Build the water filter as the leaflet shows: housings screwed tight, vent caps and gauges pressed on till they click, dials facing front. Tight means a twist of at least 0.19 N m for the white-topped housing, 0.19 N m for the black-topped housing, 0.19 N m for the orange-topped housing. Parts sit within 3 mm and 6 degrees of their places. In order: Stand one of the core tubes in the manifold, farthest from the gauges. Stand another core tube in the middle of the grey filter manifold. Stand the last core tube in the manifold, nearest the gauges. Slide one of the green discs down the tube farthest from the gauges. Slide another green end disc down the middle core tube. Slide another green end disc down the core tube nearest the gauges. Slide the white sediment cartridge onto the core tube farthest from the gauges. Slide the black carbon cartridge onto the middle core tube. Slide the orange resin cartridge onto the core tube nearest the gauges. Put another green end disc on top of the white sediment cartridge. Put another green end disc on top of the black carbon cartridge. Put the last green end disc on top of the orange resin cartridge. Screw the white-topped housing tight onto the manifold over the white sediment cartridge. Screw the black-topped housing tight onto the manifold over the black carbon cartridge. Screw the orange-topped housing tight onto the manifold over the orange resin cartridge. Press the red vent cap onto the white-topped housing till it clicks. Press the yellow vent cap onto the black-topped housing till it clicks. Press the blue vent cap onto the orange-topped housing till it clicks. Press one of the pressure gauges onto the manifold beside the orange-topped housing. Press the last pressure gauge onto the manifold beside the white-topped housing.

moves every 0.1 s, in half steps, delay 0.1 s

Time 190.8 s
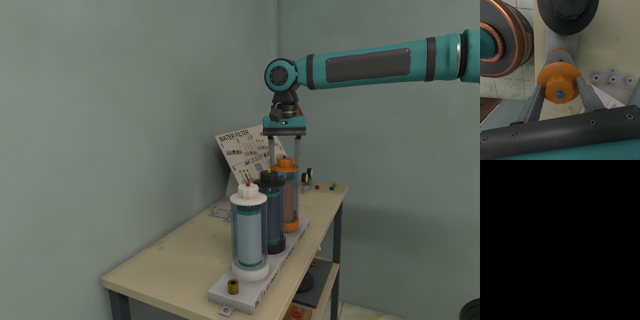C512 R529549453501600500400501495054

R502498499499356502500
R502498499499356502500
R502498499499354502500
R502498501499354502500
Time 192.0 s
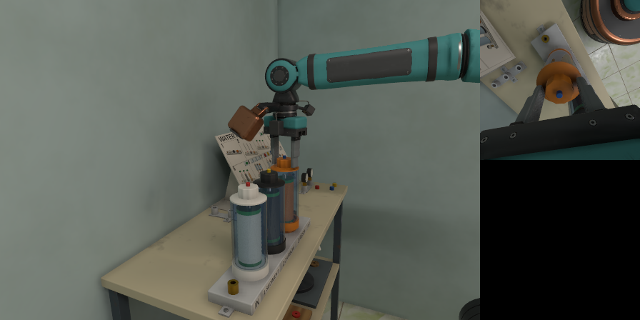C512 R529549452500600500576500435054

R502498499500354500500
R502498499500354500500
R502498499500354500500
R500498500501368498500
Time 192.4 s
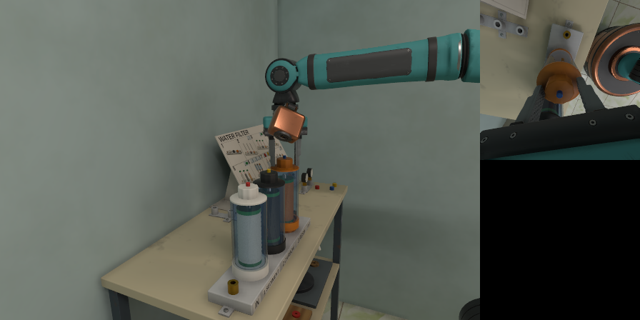C512 R529549452500600500599500512054

R500498500501392498500
R500498500501424498500
R502496499500454500500
R502496499500476500460
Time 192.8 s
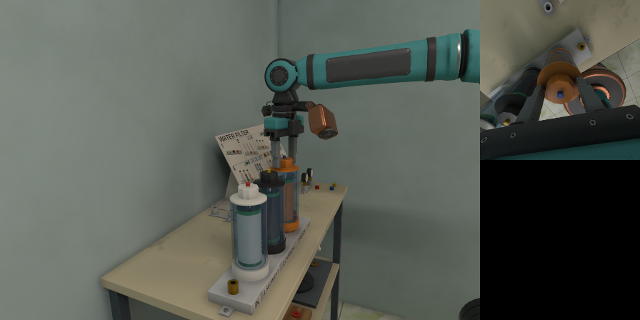C512 R528549453500600500569500573054

R502498499500490500460
R502498499500496500460
R502498499500498500490
R502498499500510500490
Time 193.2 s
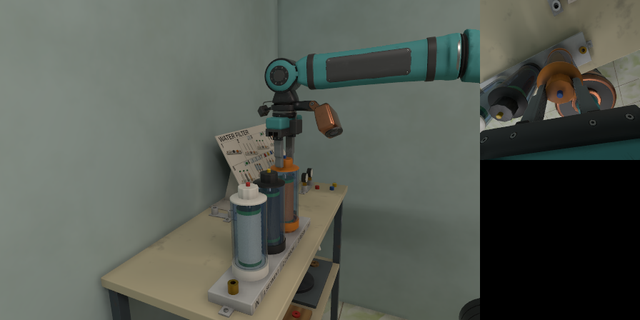C512 R529549453500600500563500578043

R502498499500532500490
R502498499500564500500
R502498499500600500500
R502500499500624500500
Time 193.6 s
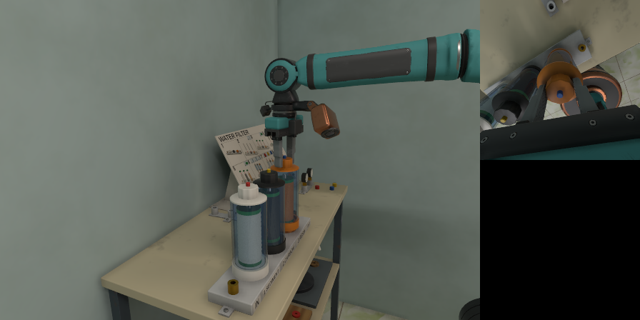C512 R529549453500600500574500567043

R502500499500638500500
R502500499500644500500
R502500499500646500500
R502500499500646500500
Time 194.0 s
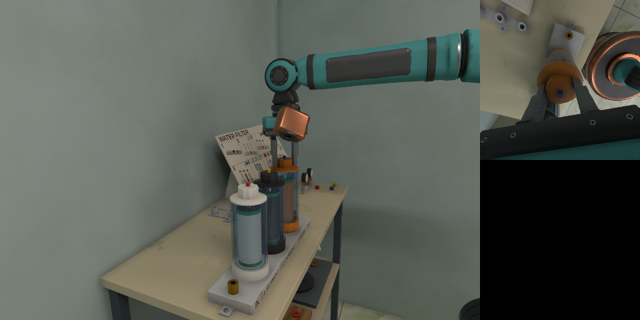C512 R529549453500600500600500500043

R502500499500646500500
R502500499500646500500
R502500499500646500500
R502500499500646500500
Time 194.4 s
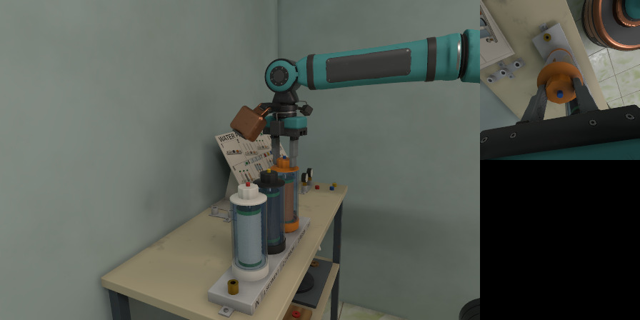C512 R529549453500600500567500426043

R502500499500646500500
R502500499500648500500
R502500499500648500500
R502500499500646500500
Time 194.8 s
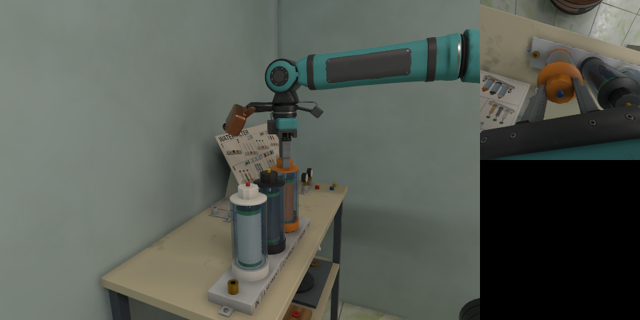C512 R529549453500600500491500400043

R502500499500646500500
R502500499500646500500
R502500499500646500500
R502500499500646500500
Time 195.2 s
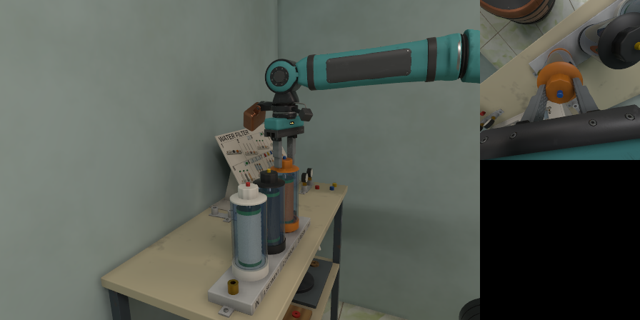C512 R529549453500600500414500449043

R502500499500646500500
R502500499500646500500
R502500499500646500500
R502500499500646500500
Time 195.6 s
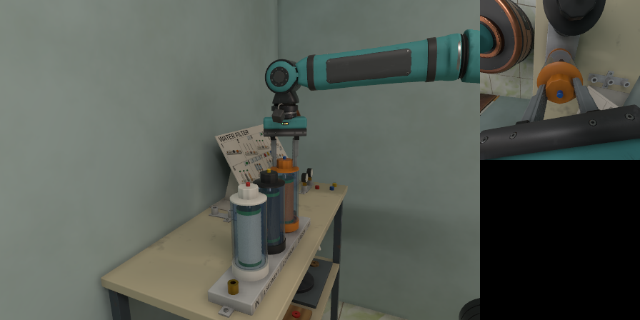C512 R529549453500600500402500519043

R502500499500646500500
R502500499500646500500
R502500499500646500500
R502500499500634500500
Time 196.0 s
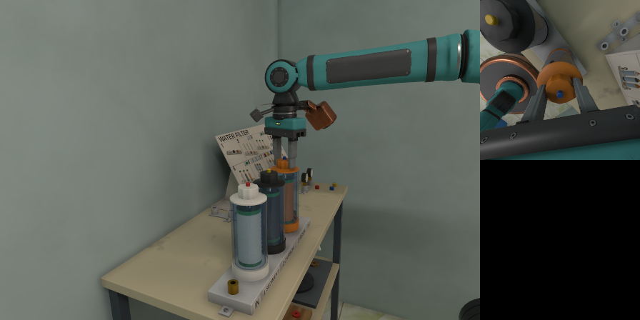C512 R529549453500600500448500585043

R502498499500610500500
R502498499500574500500
R502498499500540500500
hold
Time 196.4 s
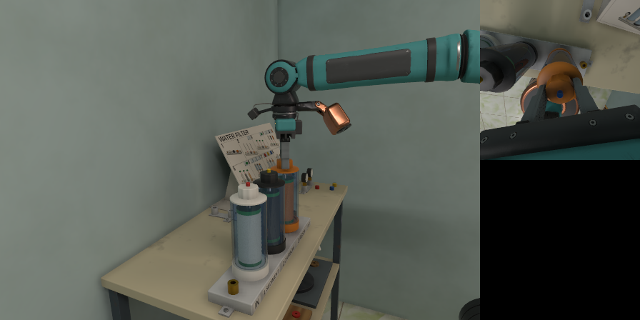C512 R529550453500600500512500599043

R502498499500506500500
hold
hold
R502498499500500500511
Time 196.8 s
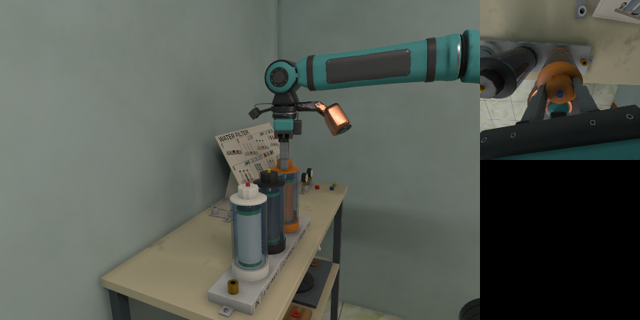C512 R529550453500600500519500598043

hold
hold
hold
R500498500500496500500
R502498501500480500500
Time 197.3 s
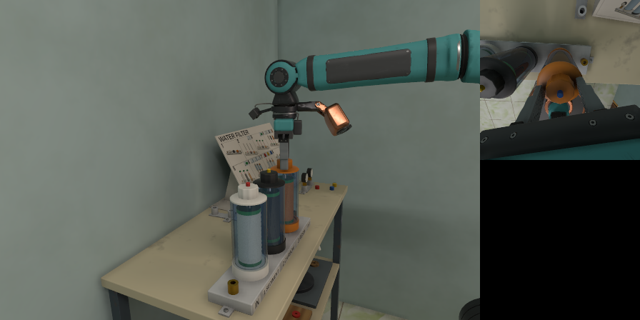C512 R529550453500600500519500598054

R502498501500456500500
R502498499500420500500
R502498499500388500500
R502498499500366500500
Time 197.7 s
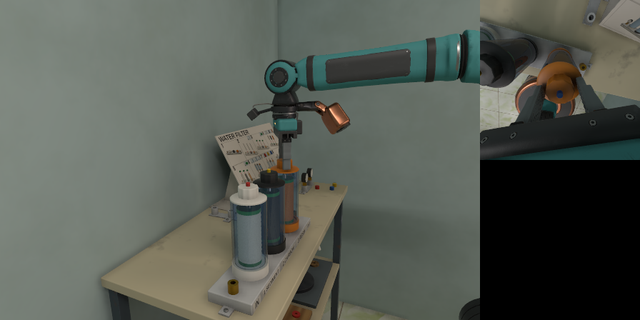C512 R529550453500600500490500600054

R502498499499358502500
R501498498499354502500
R502498499499354502500
R502498499502354501500
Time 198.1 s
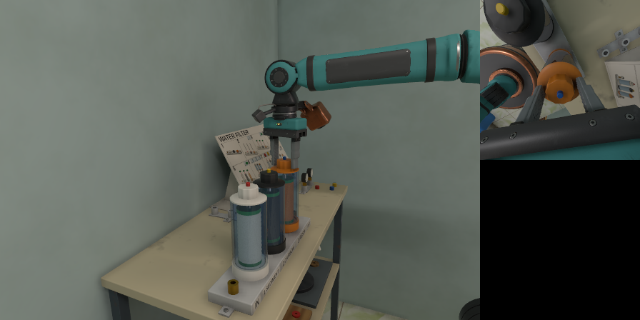C512 R529550452500600499416500554054

R502498501502356501500
R502498499501356502500
R502498501499354502500
R502496499499354502500
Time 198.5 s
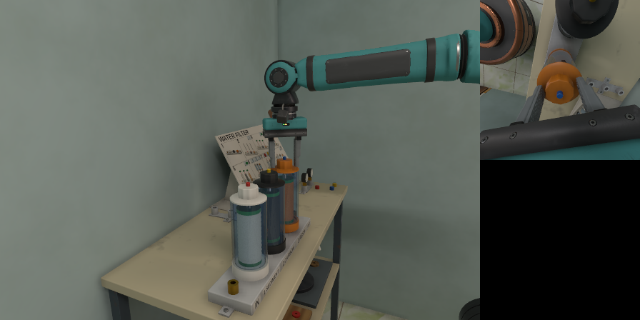C512 R529550453500600500401500485054

R502496499500354500500
R502498499499354502500
R502498499499354502500
R502498501499356502500
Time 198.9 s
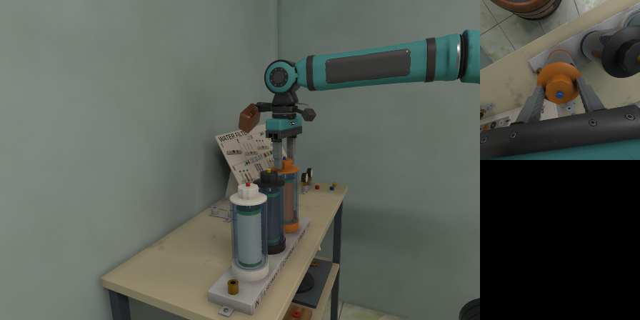C512 R529550452500600500454500411054

R502498501499356502500
R502498501500356500500
R502498499500354500500
R502498499500354500500
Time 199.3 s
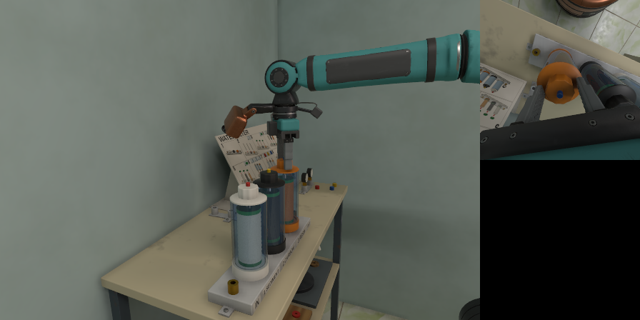C512 R529550453500600500524500403054

R502498499498354499500
R502498501498354499500
R500498500498354499500
R500498500500356500500
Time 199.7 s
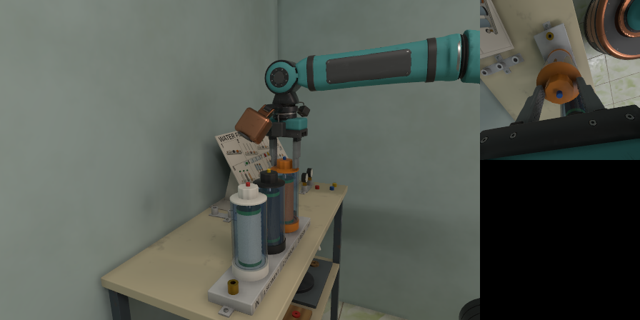C512 R529550453500600500588500452054

R502498499500356500500
R502498499500356500500
R502496499498358499500
R502496501500380500500
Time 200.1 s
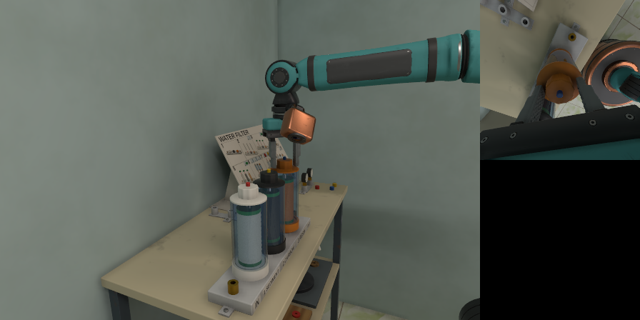C512 R529550452500600500595500532054

R502498501500406500500
R502498499501440498500
R502498499501464498460
R501498498501482498460
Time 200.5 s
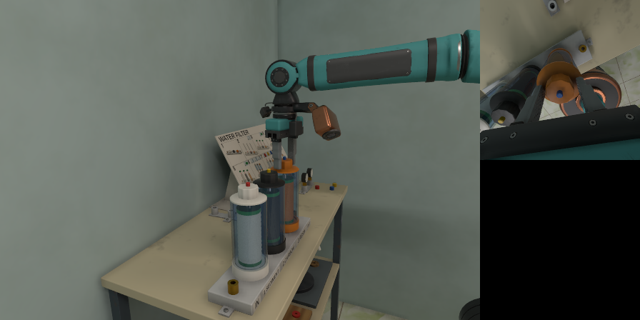C512 R529550453500600500567500574052

R502498499500492500460
R502498499500498500490
R502498501500504500490
R502498501500522500490
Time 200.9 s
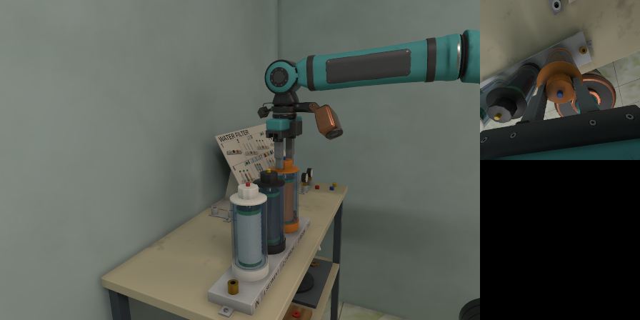C512 R529550453500600500563500578043

R502498499500546500500
R502498499500582500500
R502498499500614500500
R502498499500634500500
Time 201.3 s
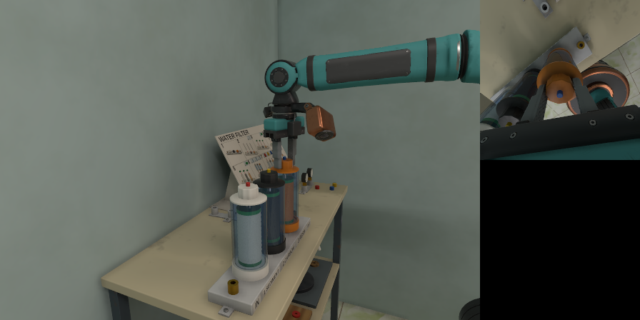C512 R529550453500600500583500556043

R502498499500642500500
R502498501500644500500
R502498501500646500500
R502498499500646500500
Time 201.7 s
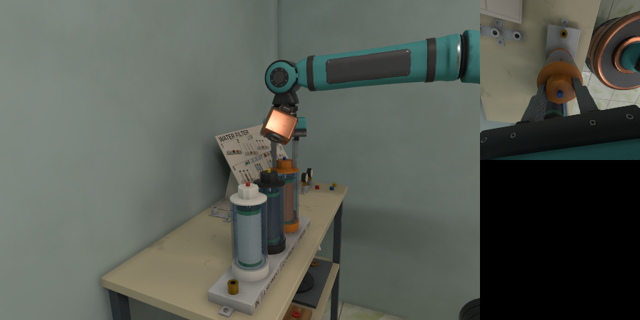C512 R529550453500600500595500469043

R502498499500646500500
R502498499500646500500
R502498499500646500500
R502498499500646500500
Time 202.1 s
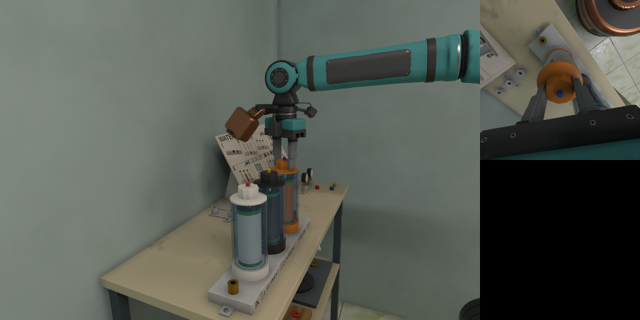C512 R528550453500600500551500414043

R502498499500646500500
R502498499500646500500
R502498499500646500500
R502498499500648500500
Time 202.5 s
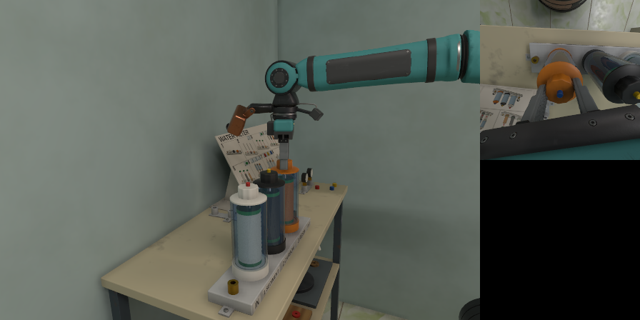C512 R528550453500600500460500408043

R502498499500648500500
R502498499500646500500
R502498499500646500500
R502498499500646500500
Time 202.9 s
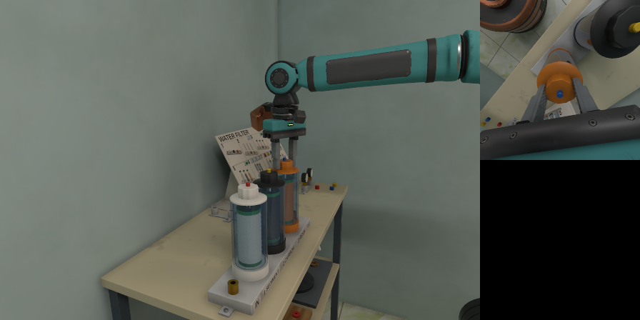C512 R529550453500600500409500458043

R502498499500646500500
R502498499500646500500
R502498499500646500500
R502498499500646500500
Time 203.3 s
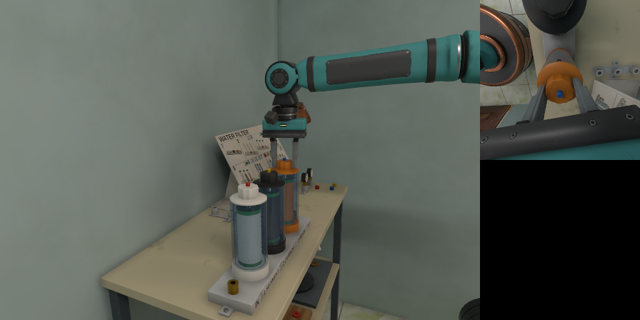C512 R529550453500600500408500539043

R501498498500646500500
R501498498500646500500
R501498498500642500500
R501498498500622500500
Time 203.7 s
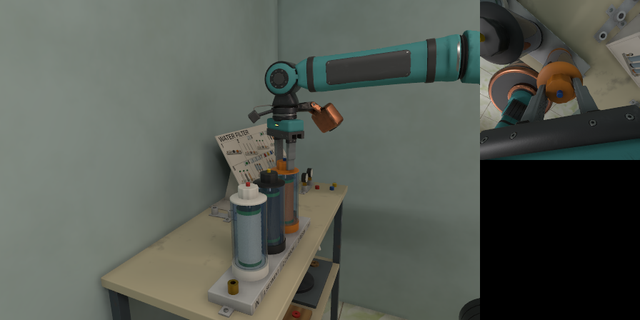C512 R529550453500600500467500594043

R501498498500594500500
R501498498500556500500
R501498498500528500500
hold
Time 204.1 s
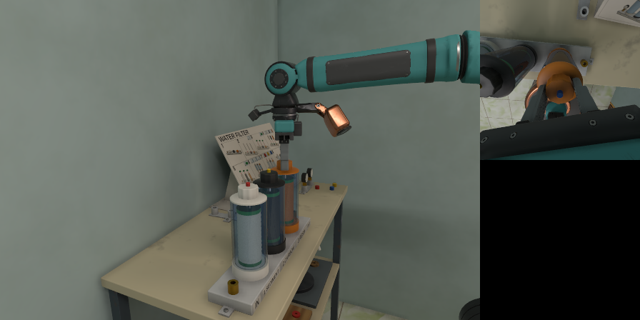C512 R529550453500600500517500599043

hold
hold
hold
R501498498500498500511
hold
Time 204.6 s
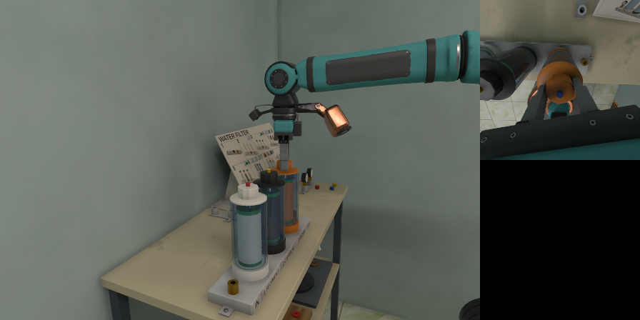C512 R529550453501600500520500598043

hold
hold
R502498501499490502500
R502498501499472502500
R502498501500442500500
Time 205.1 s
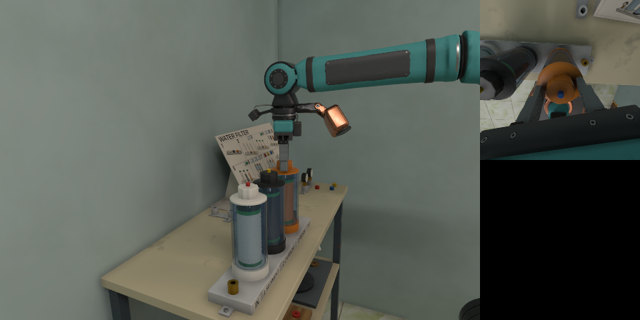C512 R528551452500600500516500599054

R502498499500410500500
R502498499500384500500
R502498499500372500500
R502498499502366501500
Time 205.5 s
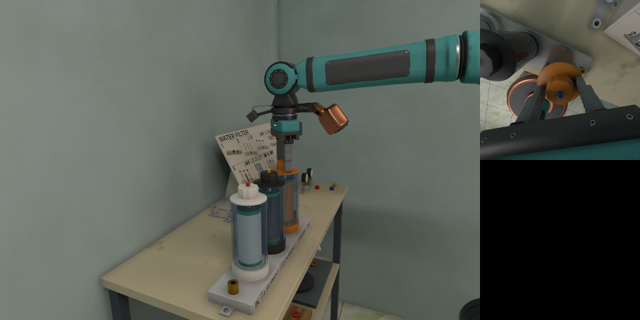C512 R528551453500600500475500597054

R502498499502366501500
R502498499501364502500
R502496499499366502500
R502496501500366500500
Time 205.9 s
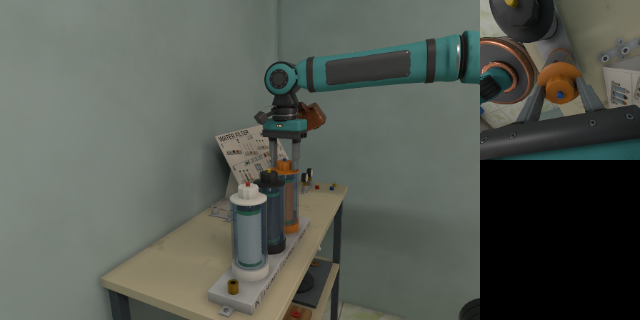C512 R529551452500600500415500553054

R502498501500366500500
R502498501500364500500
R502498499499364502500
R502498499499378502500
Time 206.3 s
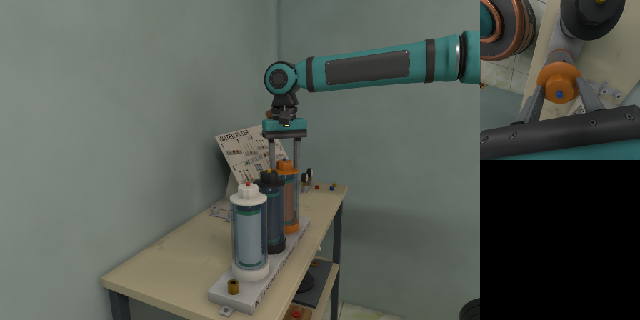C512 R529551453501600500402501479054

R502498499499400502500
R502498499499430502500
R502498499499456502500
R502498499499476502460
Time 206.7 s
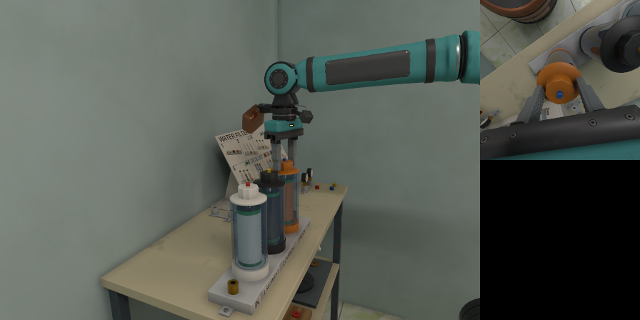C512 R529551452500600500432500427054

R502498501500490500460
R502498501500496500460
R500498500500500500490
R500498500500510500490
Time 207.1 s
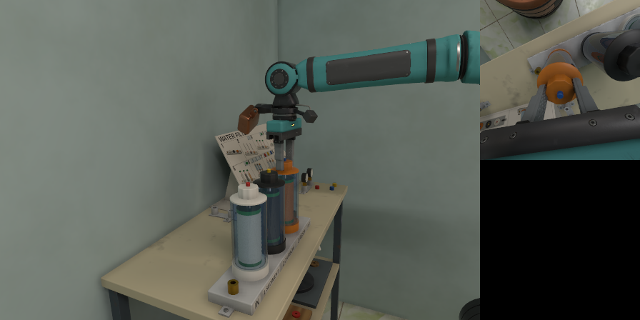C512 R529551453500600500440500420043

R500498500500530500490
R500498500502560501500
R500498500502594501500
R500498500502618501500
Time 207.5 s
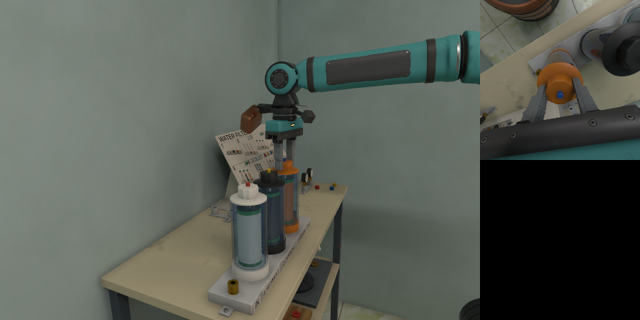C512 R529551453500600499430500429043

R502498501502632501500
R502498501500636500500
R502498501500638500500
R502498501501638498500
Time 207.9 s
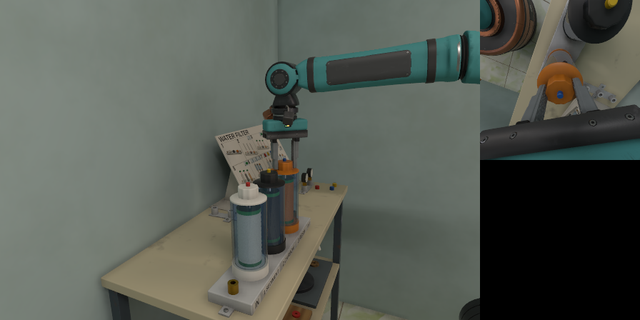C512 R529551452500600500400500490043

R502498501501638498500
R502498501501638498500
R502498499501638498500
R502498499501638498500
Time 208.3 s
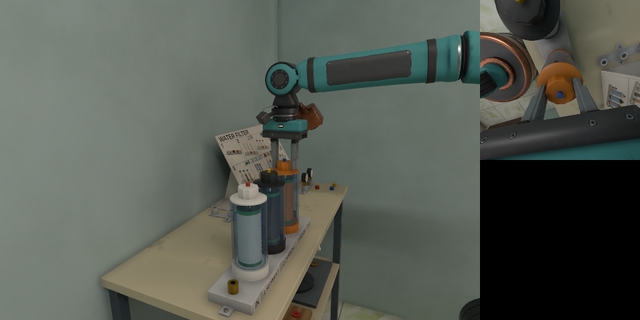C512 R528551453499600500422500563043

R502498499500638500500
R502498499500624500500
R502498499500600500500
R502498499500570500500
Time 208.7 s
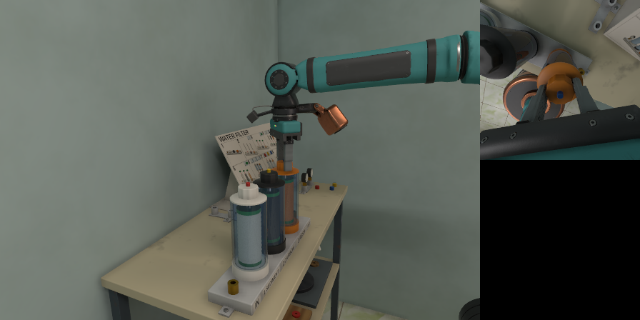C512 R528551453500600501495499600043

R502498499500540500500
hold
hold
hold
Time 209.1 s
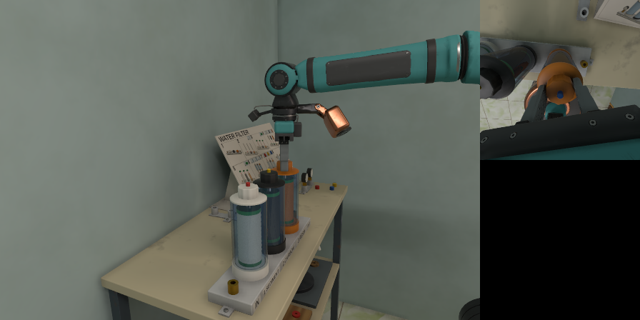C512 R528551453500600501516499599043

hold
R502498499498506499511
hold
hold
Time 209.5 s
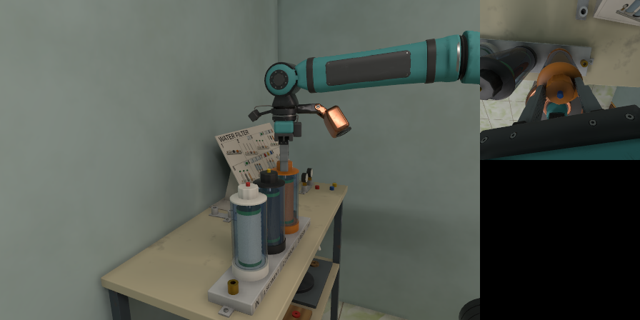C512 R529551453500600500518500598054

hold
R502494499
R502480499
R504462501
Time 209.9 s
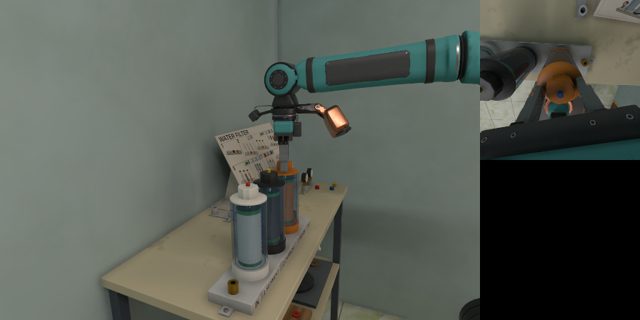C512 R529551453501600500519500598054

R505440506
R510428515501500502478
R523438542501502504500
R537462573
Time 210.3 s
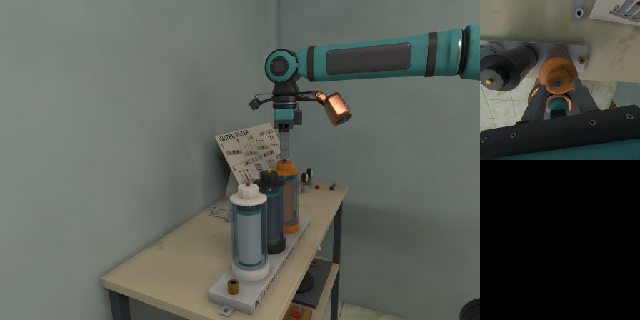C512 R529542454500600500519500598033

R551498605500504506500
R559528624502504507500
R567548634504504507500
R568558637504504507500
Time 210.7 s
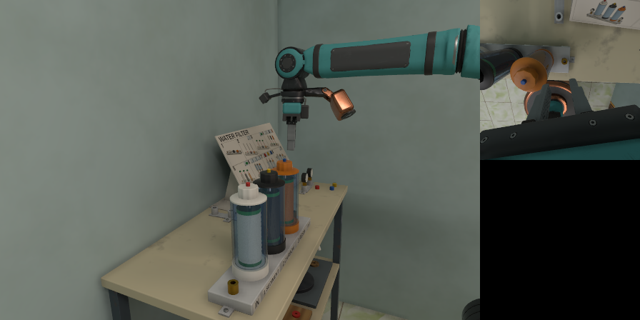C512 R538543473496600500521501598032

R568562637504504507500
R568564637504504507500
R568562637504504507500
R568562637504504507500
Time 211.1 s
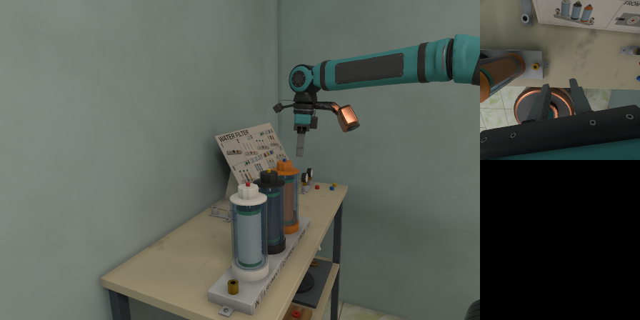C512 R547552493492600501523501597032

R568564637504504507500
R568564637505504506500
R568564637505506506500
R568564637505506506500
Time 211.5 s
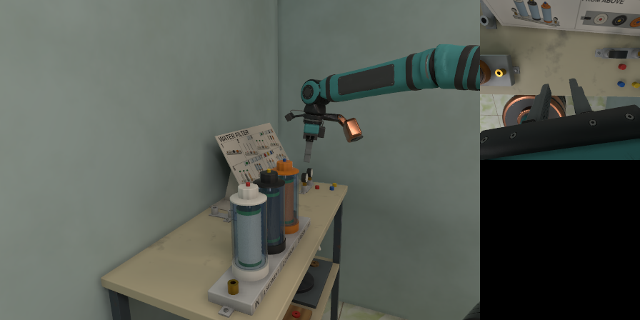C512 R558562515487599502524501597032

R568564637504504507500
R568564637504504507500
R564568636504504507500
R562572629505504506500
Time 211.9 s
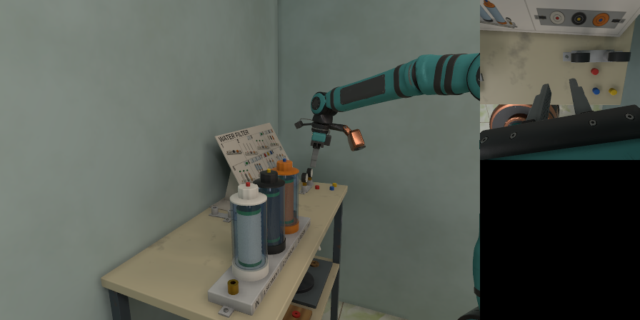C512 R568573538483598504527501596032

R551584603503504505500
R539590574503504503500
R521578542
R511560520
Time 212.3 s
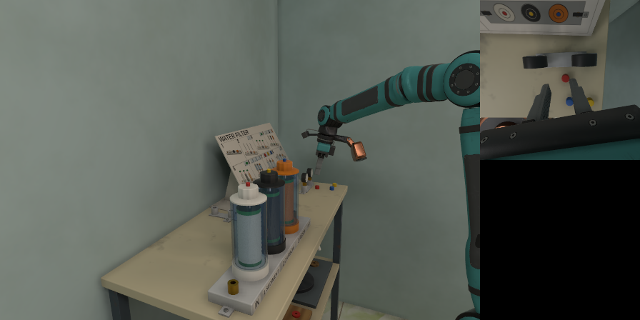C512 R576586554480598505528501596032

R505532506
R502514501
hold
hold
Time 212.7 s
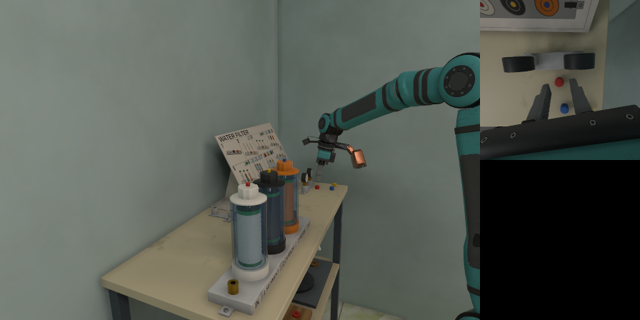C512 R577592556480598506529500596032

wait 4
R499498496
hold
hold
hold
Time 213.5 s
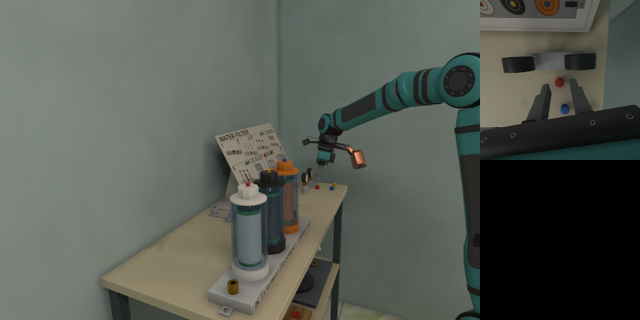C512 R577593556480598506529500596032

hold
R499514496
R499532496
R499544496
R499544496
